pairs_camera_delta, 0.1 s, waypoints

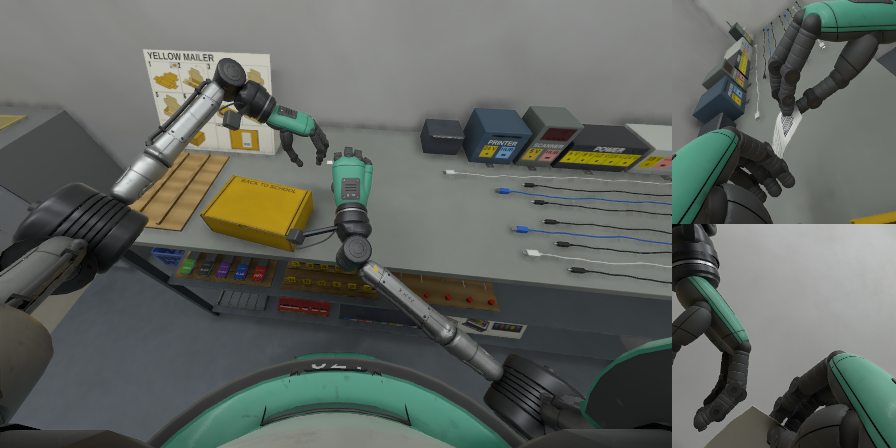R 13 -135 504, -1 -50 87, 1 -87 -50, 0, tips 16 42 123, 21 53 124, 4 52 125, -12 50 121, -27 50 110. L -67 -158 558, 17 58 79, -98 12 13, 32, tips 15 -23 124, 21 -70 125, 4 -70 125, -12 -71 121, -27 -73 109. Base. Head 0 50. Camera 1360, 0 -59 -80

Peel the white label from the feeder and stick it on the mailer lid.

R: position x=-1 y=+0 z=+0 rotation rx=-0.3 ry=+0.3 rz=+0.3 thumb thumb_x=+1 thumb_y=+12 thumb_z=-5 index index_x=-1 index_y=-7 index_z=-2 middle middle_x=+1 middle_y=-4 middle_z=-2 ring ring_x=+0 ring_y=+0 ring_z=+1 little little_x=+0 little_y=+0 little_z=+0 | L: position x=-1 y=+0 z=+1 rotation rx=+0.0 ry=+0.1 rz=-0.1 grip=+1 thumb thumb_x=+0 thumb_y=+1 thumb_z=+0 index index_x=+0 index_y=+0 index_z=+0 middle middle_x=+0 middle_y=+0 middle_z=+0 little little_x=+0 little_y=+0 little_z=+0 | base forward=-8 left=+44 turn_left=-2.2 | head pan=+0.1 tilt=-0.1
